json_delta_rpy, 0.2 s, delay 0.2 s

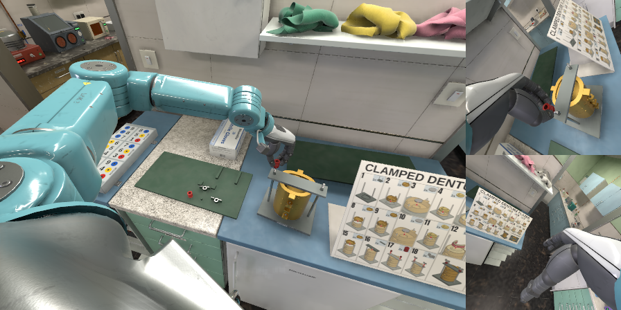R 251 -468 548, 0 0 -100, 100 1 0, 96, tips 15 -12 123, 21 106 124, 4 106 125. L 482 219 217, 0 0 -100, -91 42 0, 8, tips 15 -33 124, 24 -57 125, 6 -56 125. Base. Head 40 44. Camera 86 53 639, 55 46 -70, 64 -77 0

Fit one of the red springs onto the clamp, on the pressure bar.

{"left": {"position": {"x": 0.4, "y": -0.4, "z": -4.0}, "grip": 0.00}}
